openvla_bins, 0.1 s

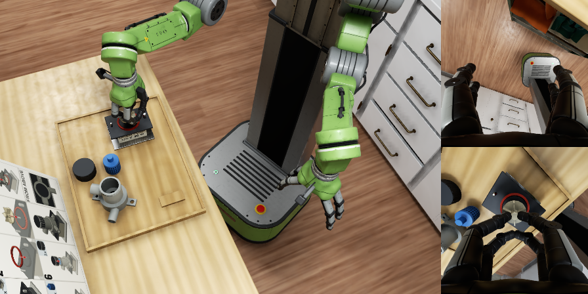R -242 -88 1225, -5 53 84, 47 -73 49, 7, tips 18 -11 145, 18 12 146, -18 5 142, -18 -5 142. L 214 129 1078, -5 53 84, -73 -59 33, 126, tips 18 74 147, 18 -74 147, -18 -74 147, -18 74 147. Base. Camera 1114, 5 -53 -84

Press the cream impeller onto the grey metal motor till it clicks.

128 128 128 128 128 128 0 128 128 128 128 128 128 128 128 128 128 128 128 128 128 128 128 128 128 255 128 128 128 128 128 128 128 128 128 128 128 128 128 128 128
